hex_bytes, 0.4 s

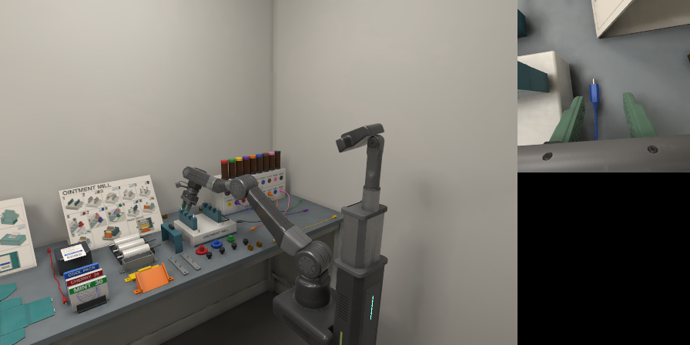R -409 672 1583, -38 89 -25, -56 0 83, 44. Base. Camera 732, 0 27 96, 100 1 0

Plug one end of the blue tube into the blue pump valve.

7E97A5930800800800B9A800800800
